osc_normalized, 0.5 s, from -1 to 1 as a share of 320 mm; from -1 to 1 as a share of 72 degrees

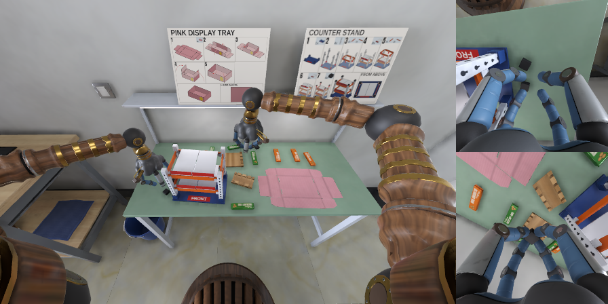R 697 -96 209, 13 -2 -99, 18 98 1, 21, tips 0 -21 178, 20 0 178, 0 20 178, -21 0 179. L 573 363 79, -5 -6 -100, -64 76 -2, 42, tips 0 31 179, 30 0 178, 0 -31 179, -31 0 179. Base. Head 0 46. Camera 119 1 765, 69 0 -72, 0 -100 0

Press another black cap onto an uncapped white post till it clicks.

[-0.142, 0.314, 0.201, -0.003, 0.021, 0.071, 0.93, 0.000, 0.000, 0.000, 0.000, 0.000, 0.000, 0.000, 0.000, 0.000, 0.000, 0.000, 0.000, 0.036, -0.061, -0.043, -0.004, 0.009, 0.022, 0.57, 0.000, 0.000, 0.000, 0.000, 0.000, 0.000, 0.000, 0.000, 0.000, 0.000, 0.000, 0.000, 0.000, 0.000, 0.000, 0.000, 0.000]
